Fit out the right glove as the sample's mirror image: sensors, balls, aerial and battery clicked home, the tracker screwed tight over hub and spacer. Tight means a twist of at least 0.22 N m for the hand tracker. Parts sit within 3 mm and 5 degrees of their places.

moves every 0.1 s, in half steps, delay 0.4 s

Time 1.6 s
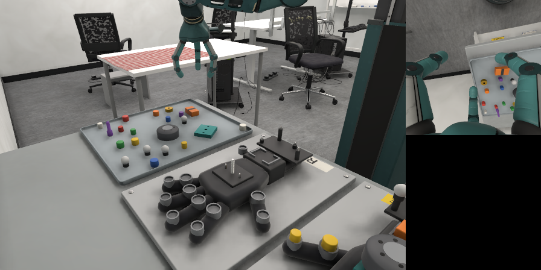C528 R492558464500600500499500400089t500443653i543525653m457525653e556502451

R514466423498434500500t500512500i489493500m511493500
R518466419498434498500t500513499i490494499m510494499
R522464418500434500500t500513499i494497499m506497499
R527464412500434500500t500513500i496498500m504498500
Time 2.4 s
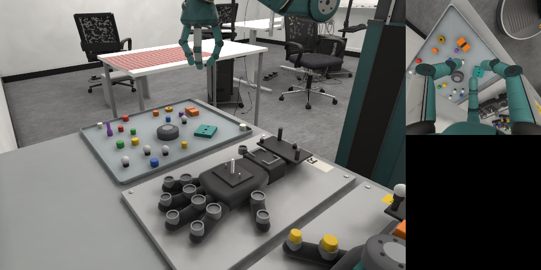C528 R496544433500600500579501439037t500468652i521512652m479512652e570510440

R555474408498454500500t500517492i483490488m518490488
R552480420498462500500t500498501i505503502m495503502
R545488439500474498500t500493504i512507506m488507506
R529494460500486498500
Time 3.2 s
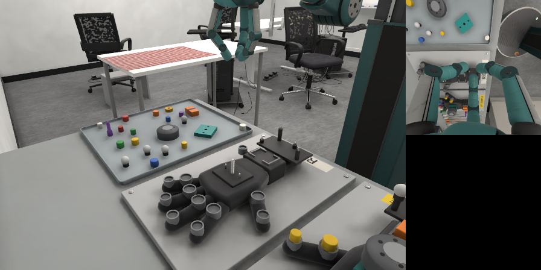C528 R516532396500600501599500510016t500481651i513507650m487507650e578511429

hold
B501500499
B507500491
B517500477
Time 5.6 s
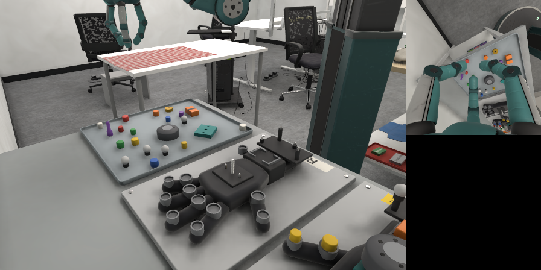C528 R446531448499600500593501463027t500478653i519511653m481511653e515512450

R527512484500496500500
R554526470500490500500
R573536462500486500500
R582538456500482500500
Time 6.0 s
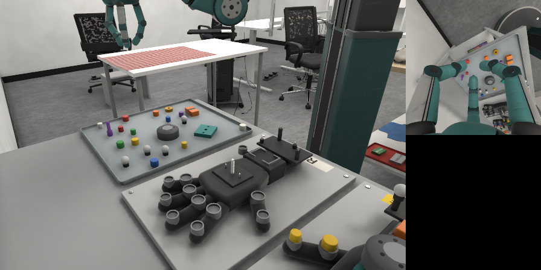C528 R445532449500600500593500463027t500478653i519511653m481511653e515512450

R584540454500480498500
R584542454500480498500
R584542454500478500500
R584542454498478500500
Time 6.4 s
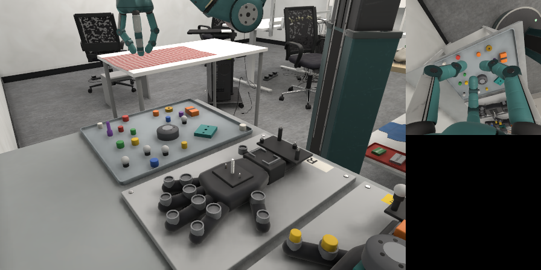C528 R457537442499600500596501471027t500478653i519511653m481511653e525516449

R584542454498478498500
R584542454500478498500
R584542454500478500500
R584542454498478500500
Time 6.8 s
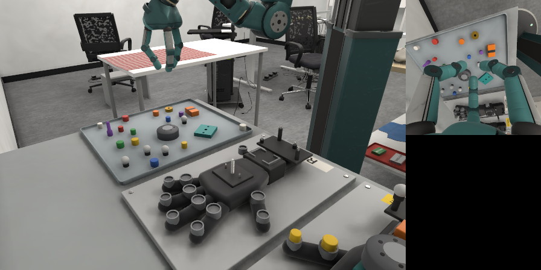C528 R475546432499600501599501487027t500478653i519511653m481511653e544521451

R584544454498478498500
R584544454498480498500
R582542454498482500500
R578540458498482500500
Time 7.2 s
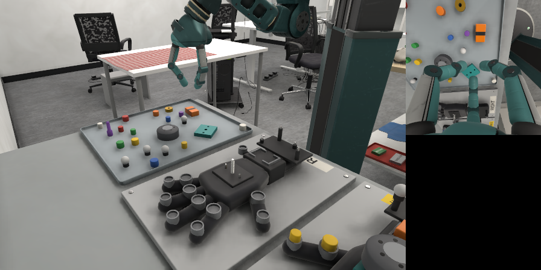C528 R491554424499600501600501501027t500478653i519511653m481511653e559522458

R563536467500486498500
R546528476500492498500
R523514486498496498500
R506504494
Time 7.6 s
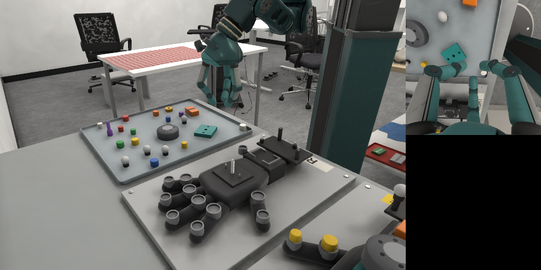C528 R512564413499600500598501518027t500478653i519511653m481511653e566521468

R500500500
R500500500500500500500
hold
Rt500503500i497498500m503498500
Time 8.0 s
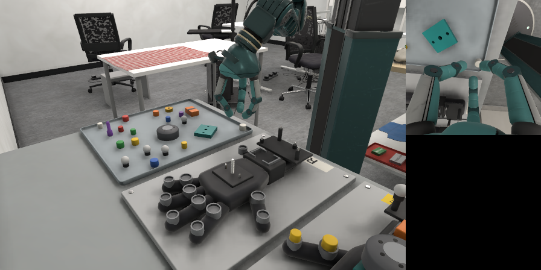C528 R520569408500600500597500524027t500478653i519511653m481511653e564520472

Rt500505500i495497500m505497500
Rt500505500
Rt500505500i495497500m505497500
Rt500505500i495497500m505497500
Rt500505500i495497500m505497500
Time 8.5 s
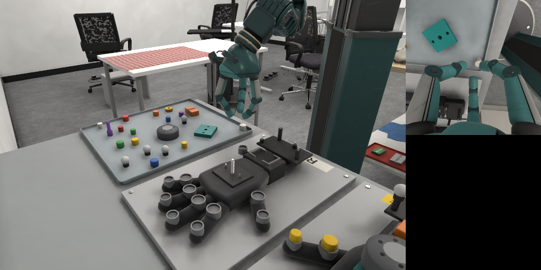C528 R520569408500600500597500524024t500479653i518510653m482510653e564520472

Rt500505500i495497500m505497500
Rt500505500i495497500m505497500
Rt500505500i495497500m505497500
Rt500505499i495497499m505497499
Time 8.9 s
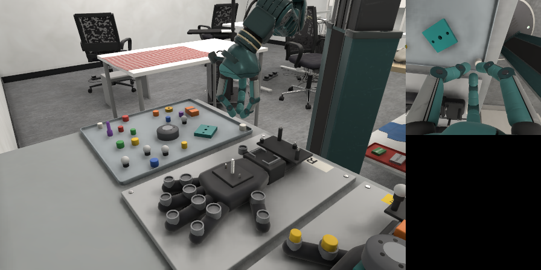C528 R520569408500600500597500524013t500485653i513507653m488507653e564520472

R502500502500502500500t500503499i496497498m505497498
R508498503500508500500t500505498i493496496m507496496
R516496501500516500500
R516498501500518500500
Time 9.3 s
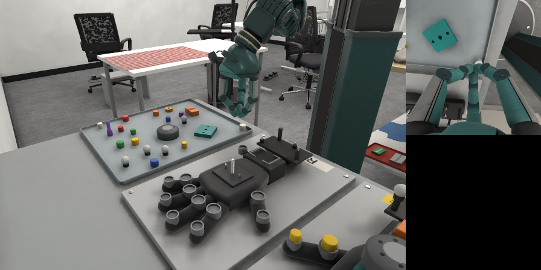C528 R520569408500600500597500524001t500491653i507504654m493504654e564520472

R512502501500516500500
R508502501
hold
R500500500500500500500
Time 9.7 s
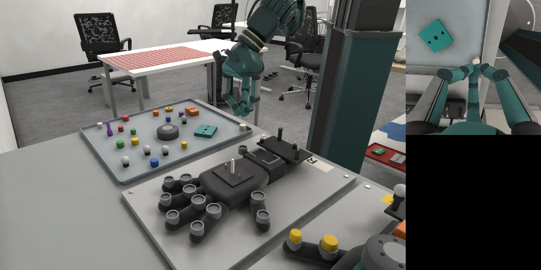C528 R522569408500600500599500516000t500492653i507504654m493504654e563520473

hold
R500504500
R500522502
R500540502
R500536500
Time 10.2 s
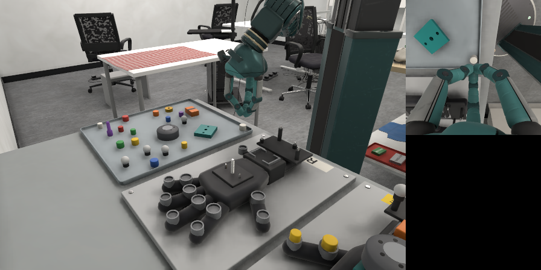C528 R523569409500600500599500510000t500492653i507504654m493504654e562520472

R500522500
R500514500
R500512500
Rt500506497i493496496m508495495
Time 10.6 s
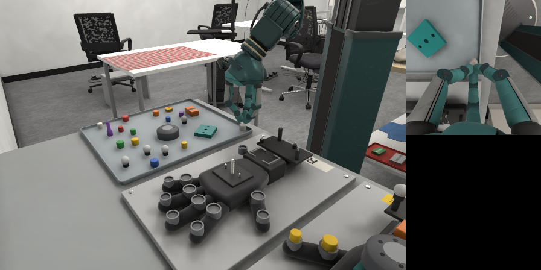C528 R523575409500600500599500510000t500492653i507504654m493504654e562520473

Rt500507496i491495495m509495494
Rm510494494
hold
hold
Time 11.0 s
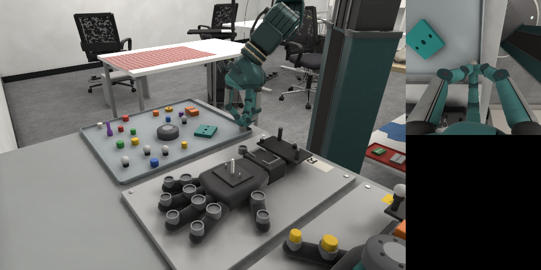C528 R523576409499600500599501510000t500492653i506504653m493504654e562520473

R500506500
R500502500
R492502501
R484502503
R476502504
R469502508
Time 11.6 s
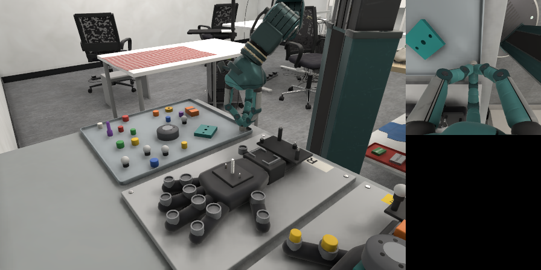C528 R523576409500600500599501510000t500492652i506504653m493504653e562520473

R469502506
R476502504
hold
hold
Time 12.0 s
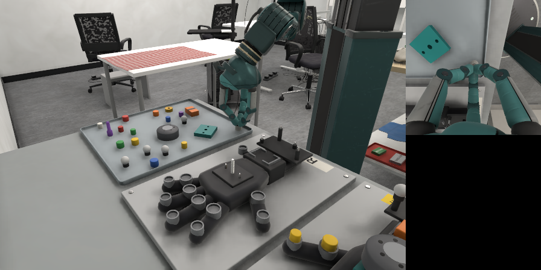C528 R519576409500600500599500510000t500492652i506504653m494504653e563520472

Rt500504498i494496497m507496496
Rm507496496
Ri495497497m506497497
Rt500499499i499500498m501499498
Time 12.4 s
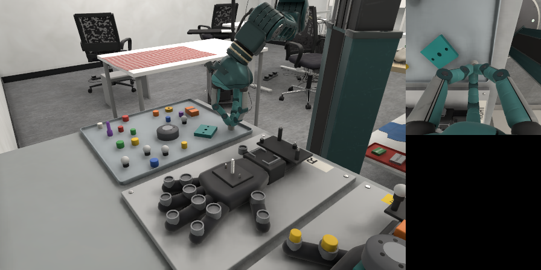C528 R516576410500600500599500510000t500492652i506504653m494504653e564520470

Rt500491500i508504500m493504499
Rt500486500i513507500m487507499
Ri513507501
Ri511506501
Ri508505501
hold
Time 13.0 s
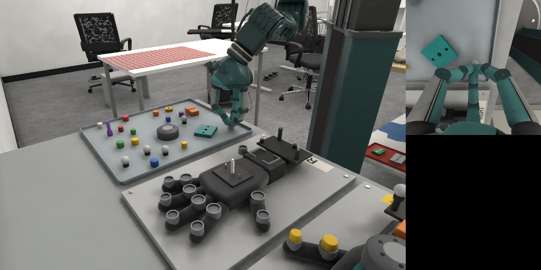C528 R516576410500600500599500510002t500489652i508504652m492505652e564520470

R498500500
R498494500i502501501
R500484500
R500472500i498499500
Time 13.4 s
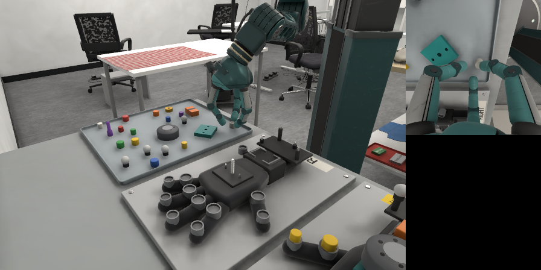C528 R516576410500600500599500510027t500478653i519511652m481511652e564520470

R500466500i497498500
R500476500i497498500
hold
hold
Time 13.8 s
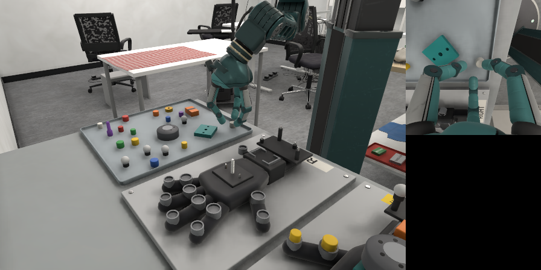C528 R515575410500600500599500510031t500478653i523513653m480511652e564520470

R500500498
R500500500
R499504508
R497508516
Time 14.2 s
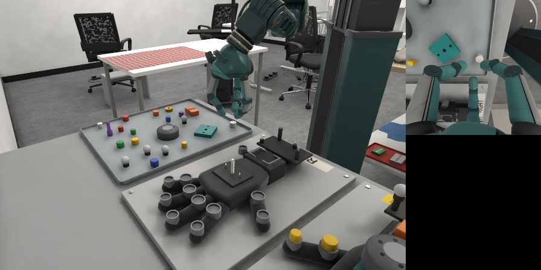C528 R515570410500600500599500510029t500478653i520512653m480511652e564521470

R497514516
R499522510500498500500
R500532504
R498536500
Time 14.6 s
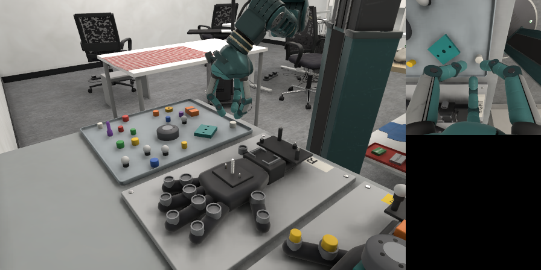C528 R515570411500600500599500511029t500478653i520511653m480511652e564520470

R498528500
R500518500
hold
R500502500
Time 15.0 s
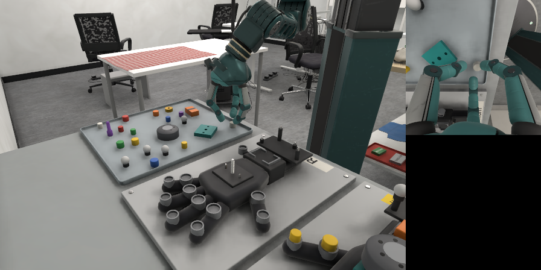C528 R515576413500600500599500511029t500478653i520511653m480511652e566520472

hold
hold
Rt500505500i495497500m504498500
hold
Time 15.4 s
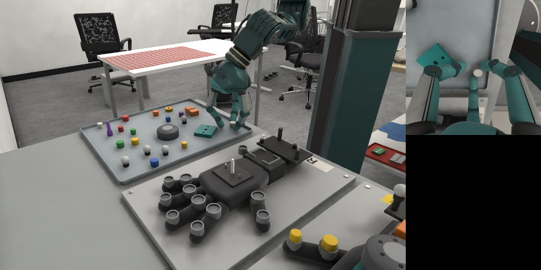C528 R515579413500600500599500511029t500478653i520511653m480511652e566520472

Rt500505500m504498500
Rt500502499i497498498m502499499
Rt500504498i493496496m506497497
Rt500504498i493496496m506496497
R500492498
R501480492
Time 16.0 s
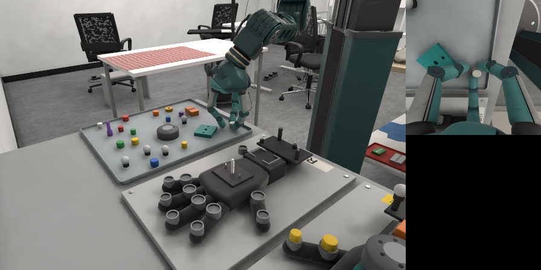C528 R515579413500600500599500511020t500482653i516509653m483510652e566520472

R503480486
R504494480
R501508482
R501516490
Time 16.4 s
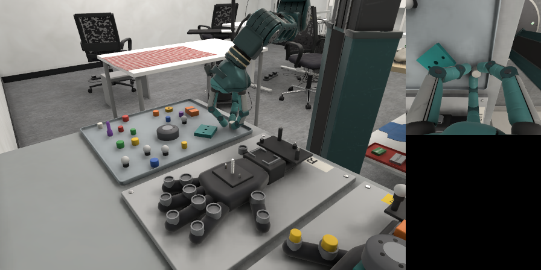C528 R515579413500600500599500511015t500487651i514508652m484509652e566520472

R500514498
R500510502
R500506502
hold
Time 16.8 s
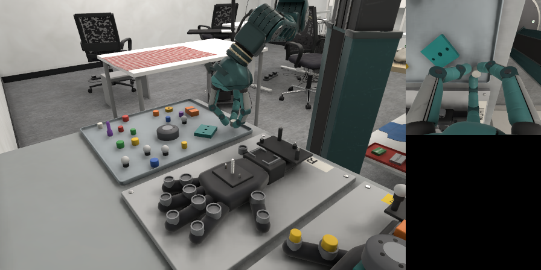C528 R515577410500600500599500511015t500487650i514508652m484509652e564521470

hold
hold
Ri495497498m505497498
Rt500496501i499499499m501499499
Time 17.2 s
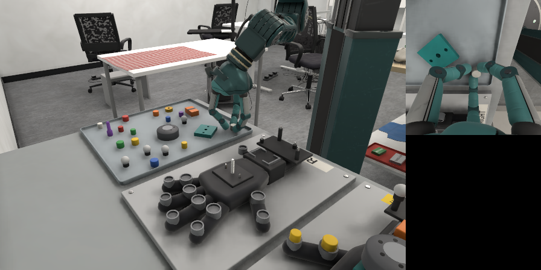C528 R515579409500600500599500511015t500487650i514508652m484509652e564521469

Rt500492502i504502501m498501501
Rt500491502i505503501m496502501
Ri505503501
Ri503502500
R500486500i501500500
R502464500500496500500
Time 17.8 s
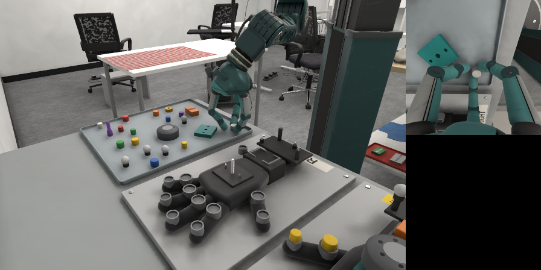C528 R515579409500600500599500511019t500483651i516509652m484509652e564521469

R508454501500492500500
R514458501500488500500
R512472501500490500500
R506488500
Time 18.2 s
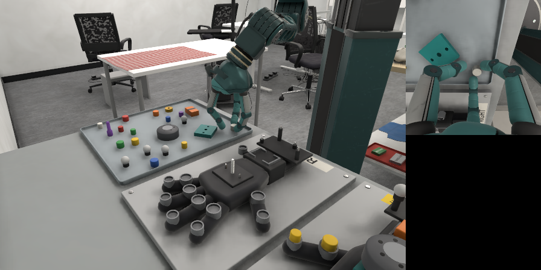C528 R515578409500600500599500511029t500477653i520512653m481511653e564521469

R502498500
hold
hold
R498516498500504500500
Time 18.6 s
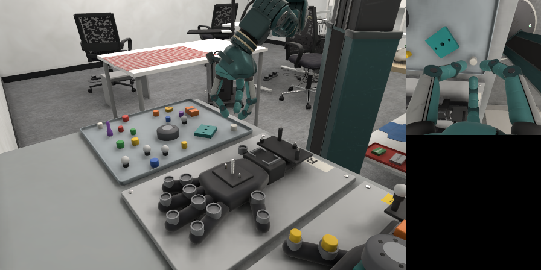C528 R518570409499600500598501519029t500477653i520511653m481511653e564520471

R498532496500510500500
R498538496
R500538498
R500530500
R500518502
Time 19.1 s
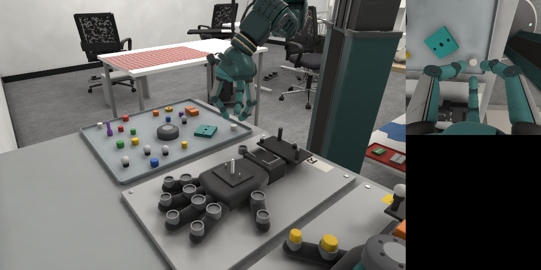C528 R517572409499600500599501517029t500477653i520511653m481511653e564520471

R500508500
R500502500
hold
hold
